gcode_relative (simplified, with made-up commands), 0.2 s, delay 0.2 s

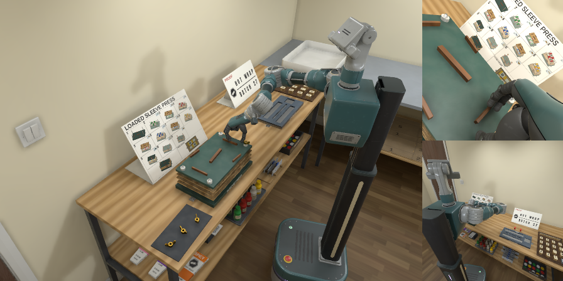R 475 9 147, 0 0 -100, 100 2 0, 43, tips 20 16 125, 24 74 125, 6 74 125, -10 40 66, -21 40 59. Base. Camera 276 1188 1062, 21 -76 -61, -97 -26 0

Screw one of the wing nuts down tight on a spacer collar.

G91 G1 X-18.2 Y1.8 Z-1.0 A-0.3 B0.2 C-0.2 S37.2
M100 (thumb) -3.1 0.4 0.1
